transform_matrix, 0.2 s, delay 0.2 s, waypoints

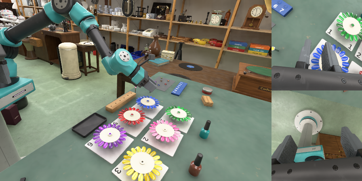R 503 -254 223, 0 0 -100, 0 -100 0, 94. L 880 145 92, 80 9 -59, 11 -99 1, 25. Camera 890 -495 401, -12 88 -47, 98 17 7
right matrix: 1.000 0.000 0.000 0.503 0.000 -1.000 0.001 -0.254 0.000 -0.001 -1.000 0.223; gripper: 0.094
left matrix: 0.585 0.110 0.804 0.880 0.069 -0.994 0.085 0.145 0.808 0.006 -0.589 0.092; gripper: 0.025

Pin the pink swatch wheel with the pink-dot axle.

right matrix: 1.000 0.000 0.000 0.503 0.000 -1.000 0.000 -0.254 0.000 0.000 -1.000 0.223
left matrix: 0.622 0.144 0.769 0.808 0.092 -0.990 0.112 0.206 0.777 0.001 -0.629 0.087
